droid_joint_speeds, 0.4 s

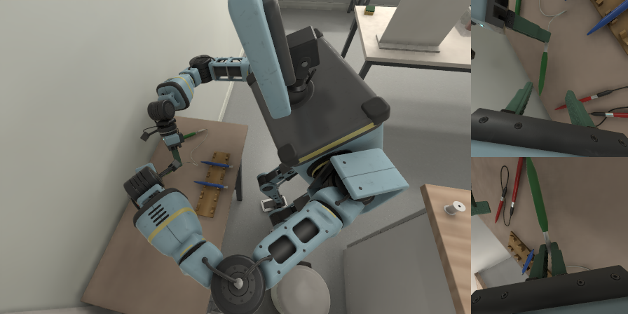R joints 105 40 -74 103 99 -68 -139, 511 -76 57, -2 57 -82, 28 -78 -56, 8. L joints 126 28 -92 91 102 -60 75, 577 21 114, 14 -51 -85, -22 82 -52, 60. Torso joints 358. Base. Camera 367 399 750, -10 -54 -84, -97 23 -4

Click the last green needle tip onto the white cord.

[0.21, -0.23, -0.23, 0.00, -0.39, -0.31, 0.11, 1.00, 0.26, -0.11, -0.06, -0.25, 0.12, -0.65, -0.08, 0.45, 0.003, 0.000, 0.000, 0.000]
